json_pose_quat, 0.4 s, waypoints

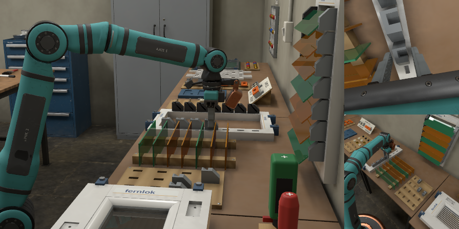R 753 102 56, 0 -1 -100, 30 95 -1, 38. Base. Camera 393 -1343 483, 14 96 -26, 99 -15 -1
{"arm": {"position": [0.753, 0.102, 0.056], "rotation": [0.000, 0.151, 0.989, -0.004], "gripper": 0.038}, "base": [0.000, 0.000, 0.000]}

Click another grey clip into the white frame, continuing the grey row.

{"arm": {"position": [0.745, 0.081, 0.106]}}
